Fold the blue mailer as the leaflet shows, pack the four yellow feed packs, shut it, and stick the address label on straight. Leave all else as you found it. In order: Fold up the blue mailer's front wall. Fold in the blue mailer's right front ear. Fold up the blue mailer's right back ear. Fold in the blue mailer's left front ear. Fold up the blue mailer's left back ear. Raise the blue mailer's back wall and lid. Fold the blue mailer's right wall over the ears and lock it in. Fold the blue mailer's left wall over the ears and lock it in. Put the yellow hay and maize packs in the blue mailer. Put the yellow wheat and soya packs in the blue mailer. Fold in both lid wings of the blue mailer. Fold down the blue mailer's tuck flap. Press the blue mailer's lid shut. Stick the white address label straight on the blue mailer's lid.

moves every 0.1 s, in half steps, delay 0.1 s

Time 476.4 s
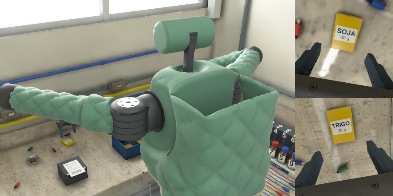C527 R590763774500600500559500419077e649649676 L384767648500600500569500573077e363650538

R496494495 L497500496
hold
hold
hold
hold
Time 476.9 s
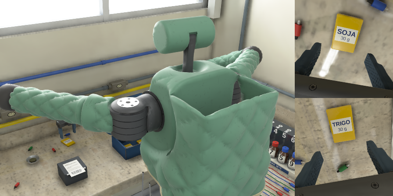C527 R589763774500600500559500419077e649649676 L383767648500600500569500573077e363650538

Re466496516
Re460484519
Re456474522
R500496496e452476522 Le508512518
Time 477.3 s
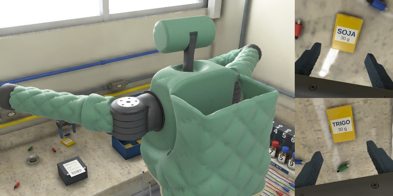C527 R589763774500600500559500419077e647645677 L383767648500600500569500573077e363650538

Re446470523 Le508512518
Re445468522
Re447480521
Re443476521
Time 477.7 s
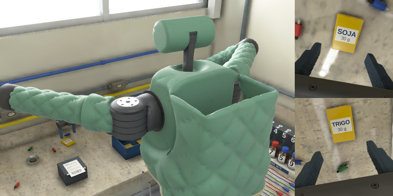C527 R589763773500600500559500419077e643639679 L383767648500600500569500573077e363650538

Re448488520
R501492498
hold
hold
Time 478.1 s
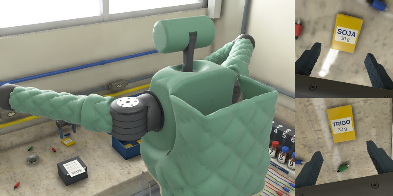C527 R589763774500600500559500419077e638633680 L383767648500600500569500573077e363650538

hold
R510520503502504501500e477544513 L495514502
R519546511502506501500e484574509 L489530508
R529564514500506500500 L487542511
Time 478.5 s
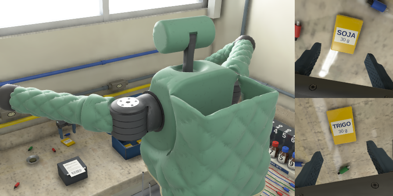C527 R591768775500600500557500418077e639639680 L382771649500600500569500573077e363652539

R528556515500504500500 L491538513500498500500
R516534509e480568507 L493526505
R507508499501502498500e493554501
Re487530502
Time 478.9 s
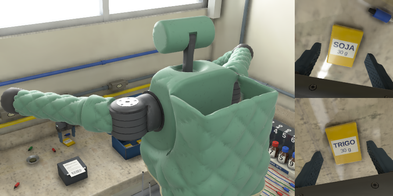C527 R594777778500600500556500417077e638647681 L381777651500600500568500573077e365656541

R499490493
hold
hold
L500500500
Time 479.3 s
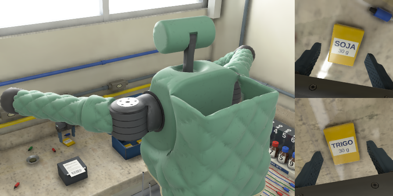C527 R595776777500600500555500417077e640649680 L381776651500600500568500573077e365656541

R500498500 L502500501
L502498501
R501494498
hold
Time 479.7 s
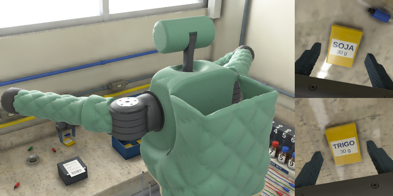C527 R595777778500600500555500417077e640650680 L381776652500600500568500573077e365656542

hold
hold
R500508496 L499512497
R498522495e474544506 L499526497
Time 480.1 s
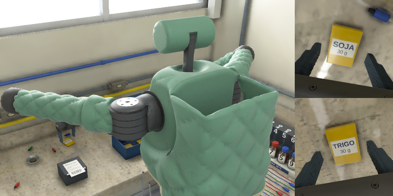C527 R595776778500600500555500417077e639649680 L381776651500600500568500573077e365656542

R498528495e477556504 L498532495
R500522496 L497522496
R500508496 L500512496
R500498496502500501500
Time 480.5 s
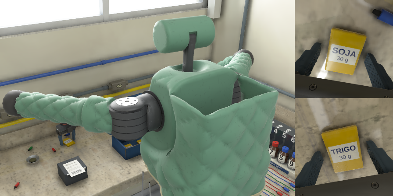C527 R595783777500600500555499417077e639656680 L381783651500600500568500573077e366660543

hold
R500494496500500500474 L499496497500500500474
hold
L499498497
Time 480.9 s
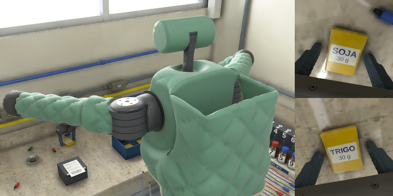C527 R595782777500600500555500417077e640656680 L381783651500600500568500573077e366660543

hold
hold
hold
R500494496502500501496
L499496497500500500496
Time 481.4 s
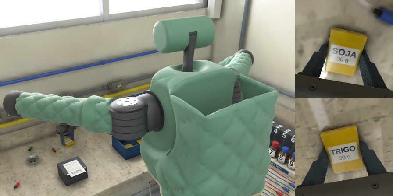C527 R595783777500600500555500417054e640656680 L381783651500600500568500573054e366660543

R502490496500500500500 L499492497
R502462496e493512501 L501464498e504488514
R499434497e506504497 L499438497e500472509
R502444496e496502503 L500446496
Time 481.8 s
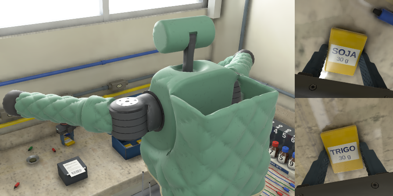C527 R595780777500600500555500417054e641655679 L381780651500600500568500573054e365658543

L501474494
R500494496
hold
hold
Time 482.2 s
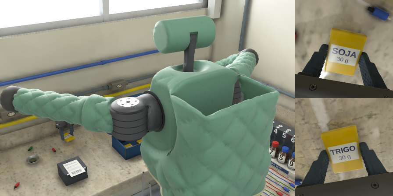C527 R595774777500600500555500417054e644653678 L381774651500600500568500573054e365654542

hold
R501494494
R502492492 L499494493
L499494493
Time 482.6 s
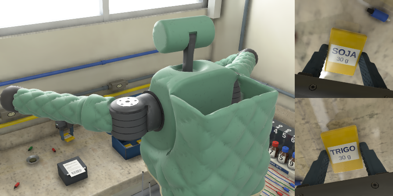C527 R595774777500600500555500417054e645653678 L381774651500600500568500573054e364654541

hold
hold
hold
R499458497 L499464497
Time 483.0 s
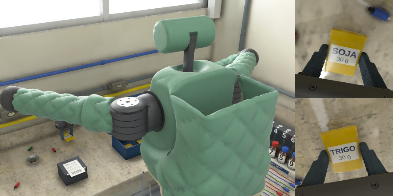C527 R595774777500600500555500417054e645653677 L381773651500600500568500573054e364654541

R497418494 L504428497500502500500
R483394486500494500500 L518406505502512501500e502462508
R464398474500486500500 L535412510500522500500e508468523
R436412463500476500500e489474508 L546428520500528500500e516478538
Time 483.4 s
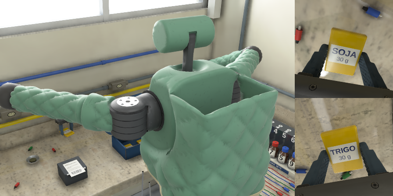C527 R594762776500600500556500417054e650647675 L382763651500600500570500571054e363648539

R421438452498468499500e478482511 L546460520498528499500e515498543
R407442454498466499500e465478518 L527478517500518500500e513502534
R402450449500464500500e465484518 L509496505500508500500e510510524
R403446447500464500500 Le507510517
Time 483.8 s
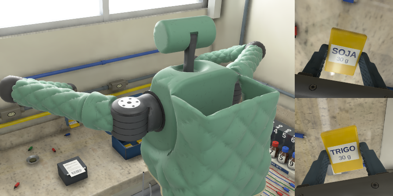C527 R578747768500600500572500431054e651641675 L390752656499600500582501558054e365643542

R409444446500464500500
R410442444500466500500
R412444445500466500500
R407444449500466500500e443484526
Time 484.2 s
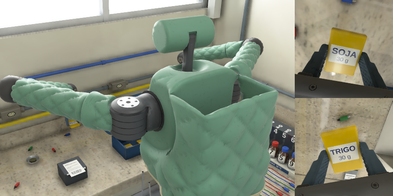C527 R559736758500600500587500451054e649637676 L390752656500600500582500557054e364643542

R407448449498464499500e438478526
R405448448498464499500e436482526
R408448448500466500500e436482525
R408446448499466502500e435482524
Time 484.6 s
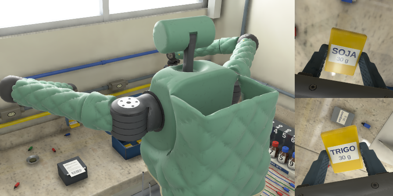C527 R540726748500600500597500475054e641632679 L390752656500600500582500557054e365643542

R410444448500466500500e430482523
R408444448500464500500e426482523
R411448449500466500500e424482522
R422454455500470500500e428486520
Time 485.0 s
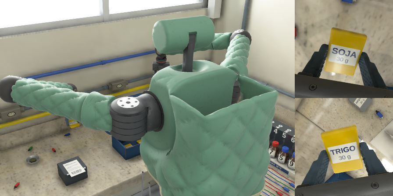C527 R518714736500600500600500503054e629626683 L390752656500600500582500557054e364643542

R438462464500478500500e436492517
R464478478500488500500e455498512
R489490492
hold
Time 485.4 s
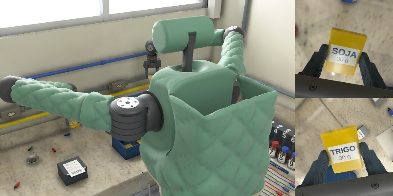C527 R507708731500600500599500517054e623623684 L390752656500600500582500557054e365643542

hold
hold
hold
B497500500
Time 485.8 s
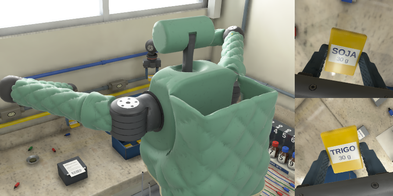C527 R507708731500600500599500517054e623623684 L391752656500600500582500557054e365643542

B489501500
B478502500
B466503500
B454503500
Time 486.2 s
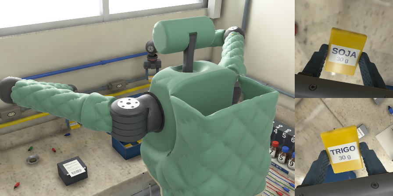C527 R509709728501600500599499517054e626623680 L392753653500600500582500557054e367642538

B444503501
B436502503
B432504501
B433505499
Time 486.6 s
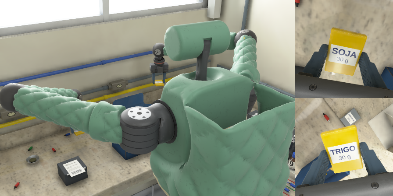C527 R522708704500600501599500517054e641623655 L405752629500600500582500557054e381642512

B432506499
B437506500
B442505499
B449504499
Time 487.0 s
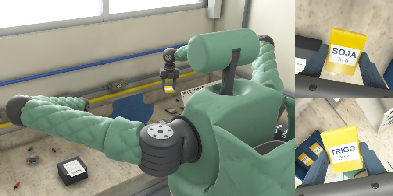C527 R535708683500600500599500517054e650623637 L418752608499600500582500557054e392643495

B458503500
B469503500
R498498499 B481502500
hold
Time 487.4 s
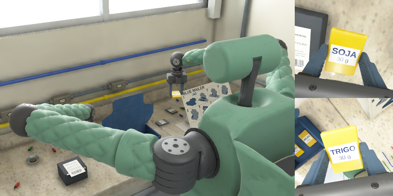C527 R544708668500600500599500517054e659624622 L427752593499600500582500557054e401643480

hold
hold
hold
hold
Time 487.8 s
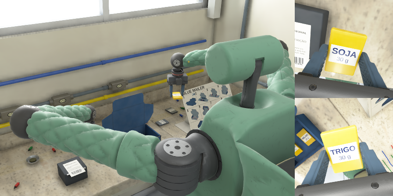C527 R544709668501600500599500517054e659624620 L427753592500600500582500557054e402643479

hold
hold
hold
hold
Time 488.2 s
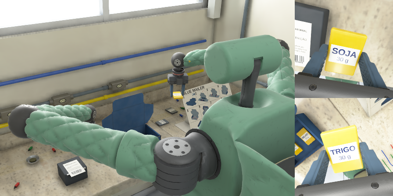C527 R545708666500600501599500517054e661623620 L428752591499600500582500557054e402643478

hold
R498498499
L500496496
R502492492 L501492494
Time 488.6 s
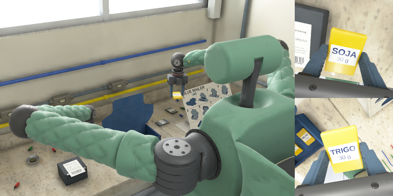C527 R544709667500600500599500517054e660623620 L427753592500600500582500557054e402643478

Re478510506 Le506516515
Re478514506 Le507518515
R499496497e477518505 Le506520515
Re476520507
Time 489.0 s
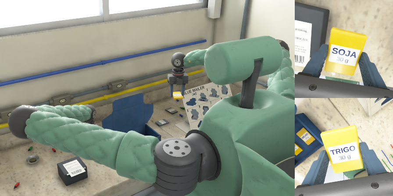C527 R544708666500600500599500517054e661624620 L428752591500600500582500557054e402643478

Re478518506 Le505524512
Re479516505 Le505524512
Re479522505 Le506528510
Re479524505 Le506526510
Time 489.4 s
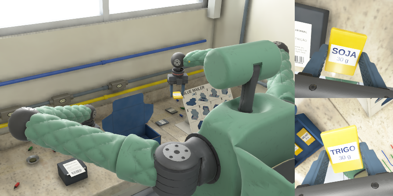C527 R544708667500600500599500517054e661626620 L427752592500600500582500557054e401645477

R500492496e479524505 Le506526510
Re479528505 Le505528512
Re479530505 Le506530510
Re479530505 Le504532509
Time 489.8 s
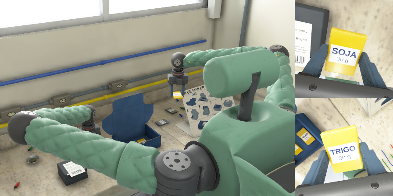C527 R544708666500600500599500517054e662632619 L427752591500600500582500557054e401649475

Re479530505 Le504532509
Re479528505 L499494497e506530510
Re479530505 Le506530510
Re479530505 Le506532510
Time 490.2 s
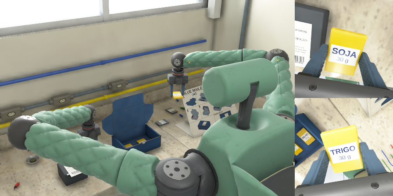C527 R544708666500600500599500517054e662637618 L427752592500600500582500557054e400653474

Re477528504 Le506532510
Re477530504 Le506534510
Re477532504 Le506534510
Re477532504 Le506534510
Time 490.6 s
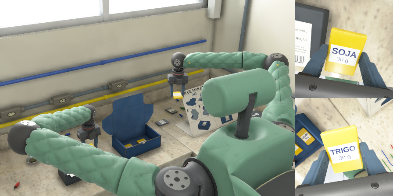C527 R544708666500600500599500517054e662642617 L428752592500600500582500557054e400658472

Re477532504 Le506534510
Re477532504 Le506534510
Re477534504 Le506536510
Re477532504 Le506534510
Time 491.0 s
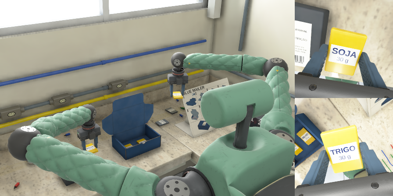C527 R544708666500600500599500517054e662648616 L428752591500600500582500557054e400662471

Re477532504 Le506532510
Re476530503 Le505532512
Re476532503 Le505534512
Re476532503 Le505534512
